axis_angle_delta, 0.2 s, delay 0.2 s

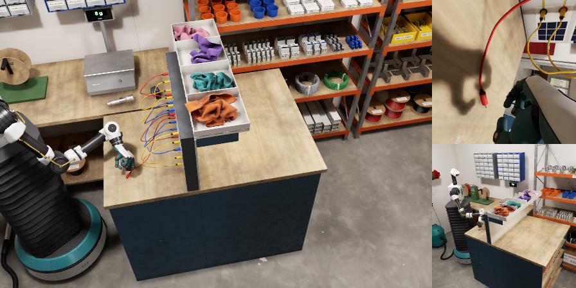R 349 -480 54, -66 -28 -70, 51 -85 -14, 8, tips 17 31 107, 18 64 108, 6 43 74, -10 40 67, -22 39 60. Base. Camera -225 -1795 1691, 46 49 -73, 71 -71 -3

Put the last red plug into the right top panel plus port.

position: 1.4 -0.8 -1.4; rotation: -0.77 -0.20 -0.61 15.1; gripper: 0.8; thumb: 0.0 0.0 0.0; index: 0.0 0.0 0.0; middle: 0.0 0.0 0.0; ring: 0.0 0.0 -0.1; little: 0.0 0.0 0.0
base: 0.0 0.0 0.0
